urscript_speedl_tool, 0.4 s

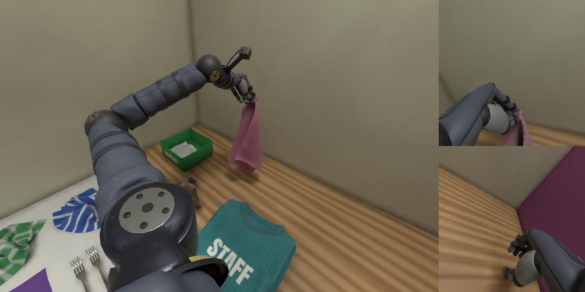R 466 469 -210, 16 98 6, 90 -17 40, 30, tips 15 24 124, 21 69 125, 4 70 125, -12 70 122, -27 72 109. L 122 228 621, 61 79 5, -20 21 -96, 0, tips 16 -36 124, 22 -51 126, 6 -50 126, -12 -47 122, -28 -49 109. Base. Head 63 35. Camera 648, 0 58 81, 100 0 0

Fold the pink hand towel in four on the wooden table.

speedl(in_tool([0.000, 0.016, -0.084, 0.00, 0.00, 0.00]), a=5) # right
rq_move(175) # right
set_thumb([0.000, 0.000, 0.000]) # right
set_index([0.000, 0.000, 0.000]) # right
set_middle([0.000, 0.000, 0.000]) # right
set_ring([0.000, 0.000, 0.000]) # right
set_little([0.000, 0.000, 0.000]) # right
speedl(in_tool([0.000, 0.000, 0.000, 0.00, 0.00, 0.00]), a=5) # left
rq_move(255) # left
set_thumb([0.000, 0.000, 0.000]) # left
set_index([0.000, 0.000, 0.000]) # left
set_middle([0.000, 0.000, 0.000]) # left
set_ring([0.000, 0.000, 0.000]) # left
set_little([0.000, 0.000, 0.000]) # left
set_base([0.000, 0.000, 0.000])
set_head([0.00, 0.00])
